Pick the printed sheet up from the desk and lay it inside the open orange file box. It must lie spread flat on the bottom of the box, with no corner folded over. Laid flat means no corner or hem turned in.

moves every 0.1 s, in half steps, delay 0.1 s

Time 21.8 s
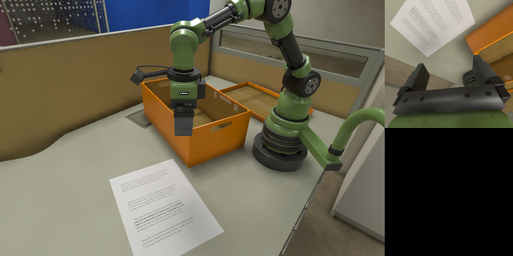C533 R498567363500600500493500600094

hold
R498510495500506500500
R494526489501514498500
R489544480500524496500
R486556474501534494500
R484562468499540493500
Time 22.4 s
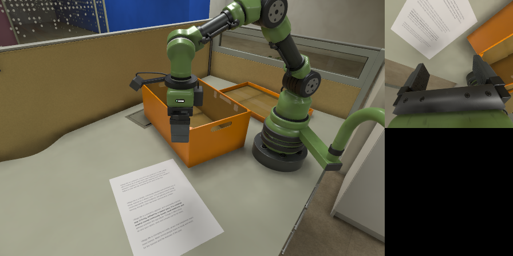C533 R496572361502600500501500600094

R484562468499544493500
R485560471498544495500
R486558472498546495500
R486558472496546494500
R486556472496544494500
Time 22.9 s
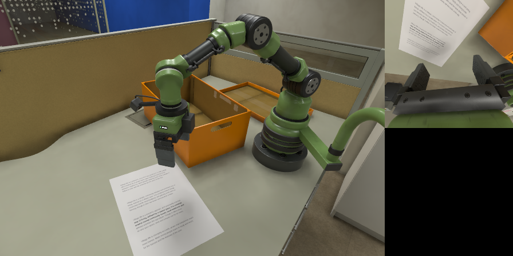C533 R493584355506600498533500594094

R485556471496544494500
R485556471496544494500
R485556471496544494500
R485556471495544496500
R485558471495544496500
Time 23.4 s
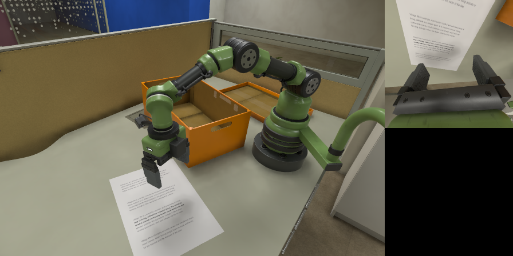C533 R490596349510599493561500579094

R485560471495546496500
R486566474494544495500
R488572479493544497500
R491572485495536498500
R496568494496524498500
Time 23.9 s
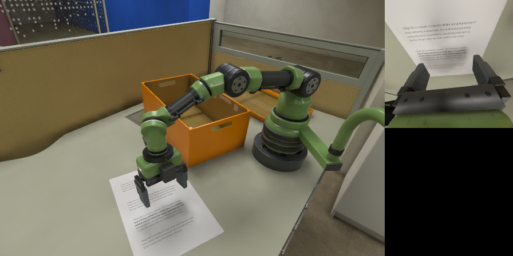C533 R487610344510599486583500556094

R499550497498514499500
hold
R500512500
hold
R500502500
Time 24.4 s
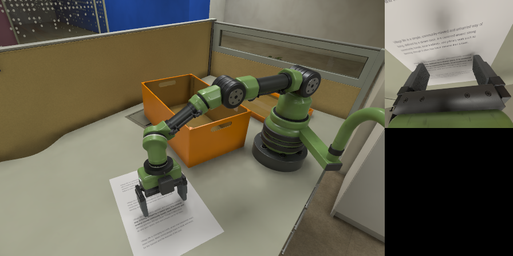C533 R487618343509598484587500548094

hold
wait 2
R500504500
R500510500
R500514500
R500514500
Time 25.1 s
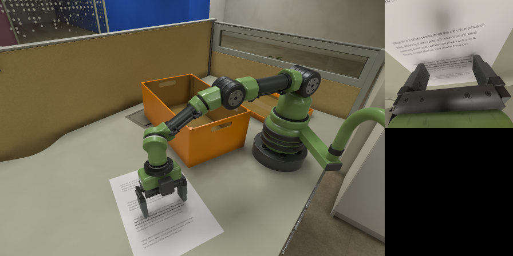C533 R487619343509598484587500549094

R500514500
R500514500
R500516500
R500514500
R500516500
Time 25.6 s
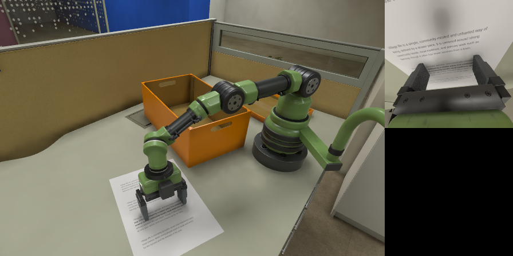C533 R487622343509598484587500549094

R500500500
R502500501
hold
hold
hold
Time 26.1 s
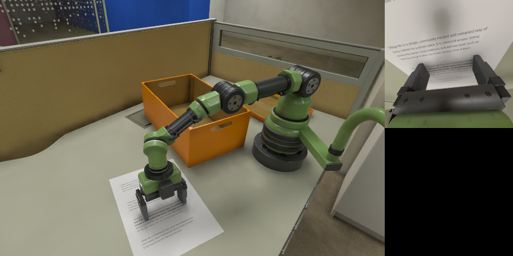C533 R487622343509598484587500549094

hold
R500502500
R500504500
R500506500
R500508500
R502508501500500500490
hold
R503508499500498500490
R503508499500500500490
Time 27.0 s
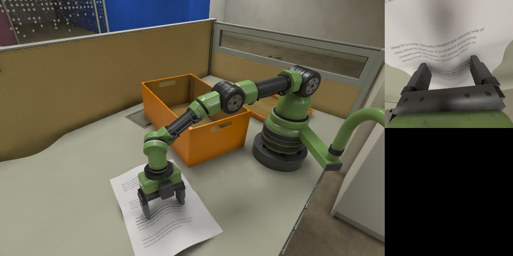C533 R487622343509598485587500548075

R501508498500500500490
hold
R502508501498500499492
hold
R502506501
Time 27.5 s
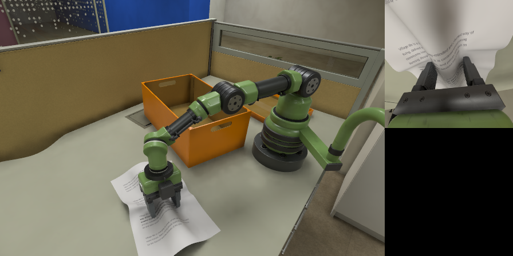C533 R487622343508598485587500549057

hold
hold
R502494501500500500497
R502482501500500500490
R500470500
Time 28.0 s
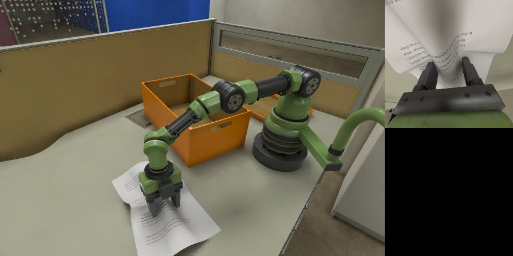C533 R487621343509598485587500549047

R498464499
R500472500
hold
hold
R500500500500500500490
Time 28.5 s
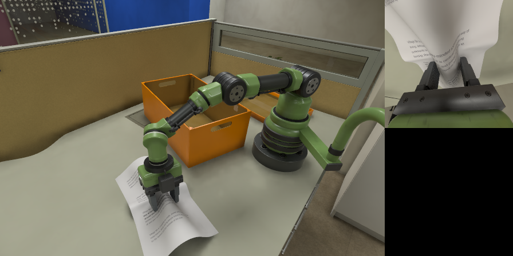C533 R487616343509598484587500549047

R500500500500500500490
R500500500500500500495
hold
R500498500
R500488500
R500472500
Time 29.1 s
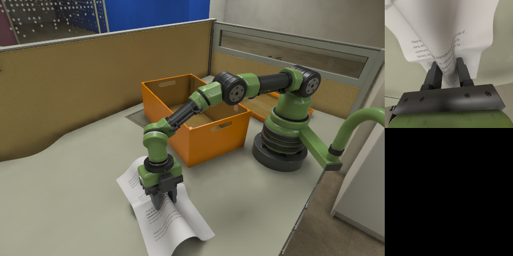C533 R487616343509598484587500549034

R500456500
R500442500
R500428500
R500416500
R500412500
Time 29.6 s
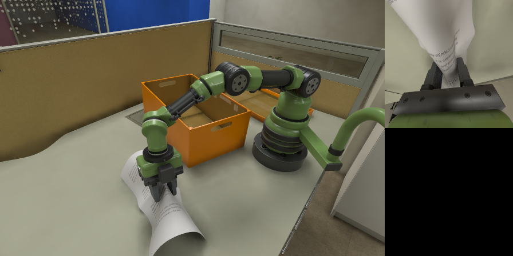C533 R487607343508598484587500549034

R500418500
R500442500
hold
hold
hold
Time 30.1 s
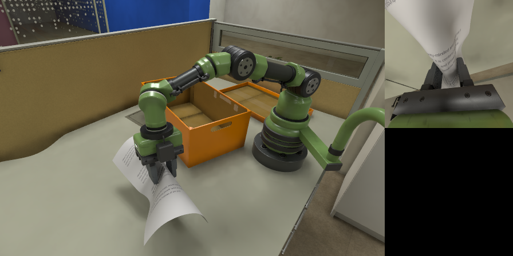C533 R487592343508598484587500549034

hold
hold
R500478500
R499454502
R500422504
R503400512500498500500
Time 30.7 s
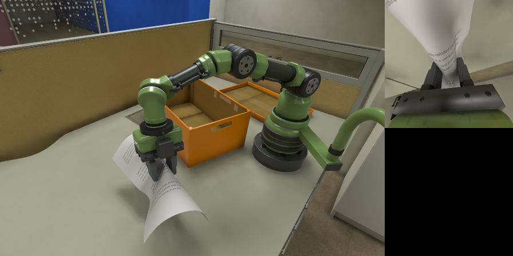C533 R487589343508598484587500549034

R506384529
R510382551
R516406582
R523438609
R527470629501498498500
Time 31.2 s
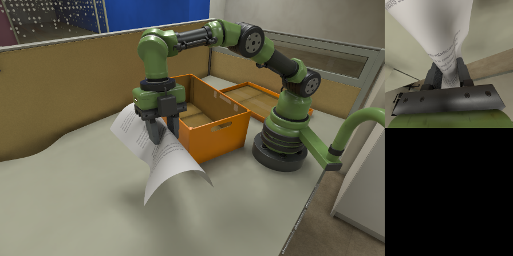C533 R488567350508598484587501549034

R530488637
R530498641
R532502642
R531502644502498501500
R529502643
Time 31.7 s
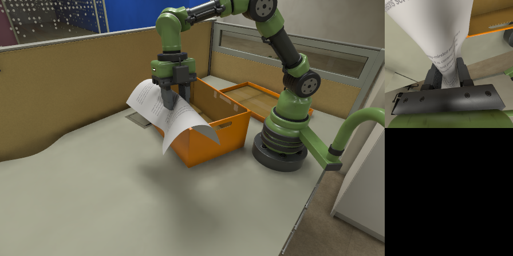C533 R494563378509598484587501550034

R529502643
R529504643501498498500
R529504643
R530502641
R528502636503498499500
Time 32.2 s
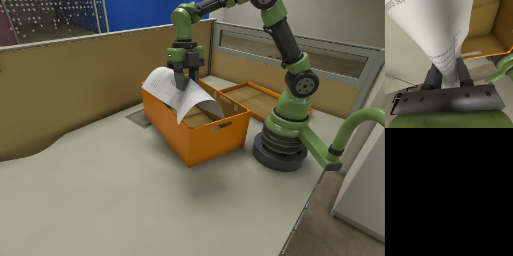C533 R500563407509598484586501551034

R526502626
R521502604
R516502580
R511502549
hold
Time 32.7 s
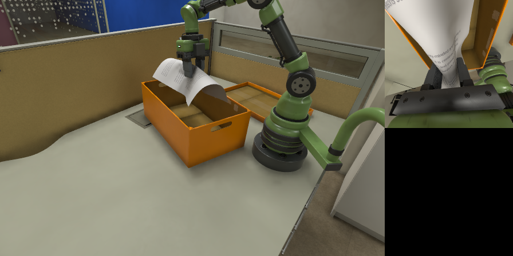C533 R505563431509598484586500552034

R502502510
hold
hold
hold
R500522500
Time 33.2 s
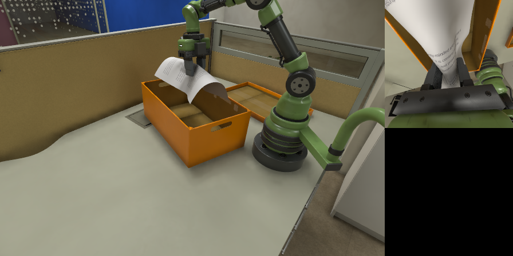C533 R506563435509598485586500552034

R498546499
R500578500
R501600498
R501620498
R501630498
